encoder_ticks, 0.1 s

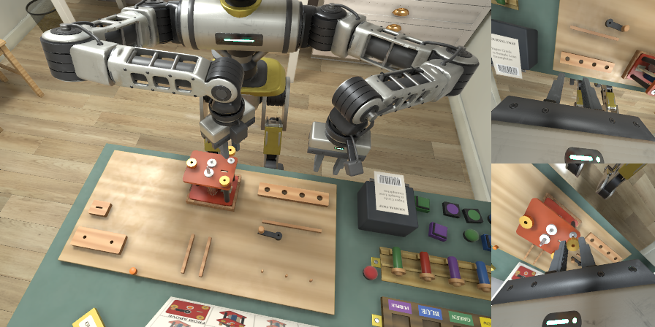R joints 111 17 -94 103 -70 87 -140, 366 -3 181, 0 0 -100, -71 71 0, 22. L joints 99 53 -82 111 101 -102 -128, 402 218 184, 0 0 -100, -13 -99 0, 32. Torso joints 342. Base. Camera 758 60 742, -53 -4 -84, -7 100 0
3308,2238,975,3221,1247,3042,458,22,3174,2654,1115,3309,3193,888,588,32,342,0,0,2048

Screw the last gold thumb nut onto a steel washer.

3296,2240,965,3231,1233,3030,463,11,3173,2654,1115,3309,3193,888,588,32,342,0,0,2048
